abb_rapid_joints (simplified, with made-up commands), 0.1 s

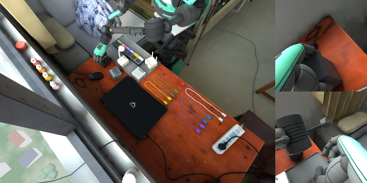R joints 83 41 -75 133 39 -102 131, 464 -50 185, 29 40 -87, 77 -64 -3, 15, tips 17 26 106, 17 68 108, 6 44 74, -10 40 66, -21 39 60. L joints 107 11 -116 78 61 -65 95, 619 3 58, 2 1 -100, -97 -25 -2, 59, tips 16 -10 125, 21 -84 125, 4 -84 125, -13 -83 122, -27 -84 109. Torso joints 212. Base. Camera 695 702 878, -18 -37 -91, -86 51 -3
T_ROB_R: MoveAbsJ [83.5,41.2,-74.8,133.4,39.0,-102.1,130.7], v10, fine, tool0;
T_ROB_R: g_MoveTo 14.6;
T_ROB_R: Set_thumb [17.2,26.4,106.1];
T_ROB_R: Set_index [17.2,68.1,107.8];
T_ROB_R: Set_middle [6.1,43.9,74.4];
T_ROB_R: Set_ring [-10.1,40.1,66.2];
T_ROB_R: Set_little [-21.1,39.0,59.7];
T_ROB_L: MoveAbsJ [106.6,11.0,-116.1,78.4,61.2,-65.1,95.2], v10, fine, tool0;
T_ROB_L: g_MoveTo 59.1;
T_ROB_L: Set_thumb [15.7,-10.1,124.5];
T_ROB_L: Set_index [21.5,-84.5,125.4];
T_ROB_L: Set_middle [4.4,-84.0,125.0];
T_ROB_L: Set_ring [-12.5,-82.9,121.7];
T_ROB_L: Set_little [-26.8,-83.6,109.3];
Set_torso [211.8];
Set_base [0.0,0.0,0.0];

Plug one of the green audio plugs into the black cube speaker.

T_ROB_R: MoveAbsJ [83.5,41.0,-74.9,133.4,38.8,-102.4,130.9], v10, fine, tool0;
T_ROB_R: g_MoveTo 14.4;
T_ROB_R: Set_index [17.2,68.1,107.7];
T_ROB_R: Set_middle [6.0,43.7,73.7];
T_ROB_R: Set_ring [-10.4,40.4,65.3];
T_ROB_R: Set_little [-20.9,38.9,59.8];
T_ROB_L: MoveAbsJ [107.3,11.3,-115.7,79.1,61.6,-65.6,94.7], v30, fine, tool0;
T_ROB_L: g_MoveTo 44.0;
T_ROB_L: Set_thumb [18.2,-67.5,101.6];
T_ROB_L: Set_index [20.5,-48.3,116.4];
T_ROB_L: Set_middle [4.8,-65.6,121.0];
T_ROB_L: Set_ring [-12.0,-73.1,120.6];
T_ROB_L: Set_little [-27.0,-83.2,109.5];
Set_base [0.0,-0.1,0.0];
